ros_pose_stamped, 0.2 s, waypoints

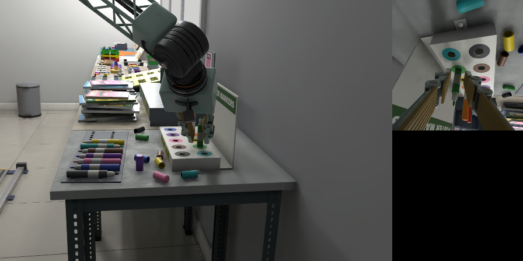R 1029 -353 82, 26 64 -72, -94 35 -2, 32. Base. Camera 823 -1379 388, 18 94 -27, 98 -18 4
pose: {position: {x: 1.0288, y: -0.3525, z: 0.0818}, orientation: {x: -0.531, y: 0.760, z: 0.204, w: 0.313}}
gripper: {position: 0.0316}
base: {forward: 0.0000, left: 0.0000, turn_left: 0.000}

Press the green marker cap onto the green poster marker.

pose: {position: {x: 1.0165, y: -0.3660, z: 0.0848}, orientation: {x: -0.592, y: 0.729, z: 0.183, w: 0.290}}
base: {forward: 0.0000, left: -0.0001, turn_left: 0.000}
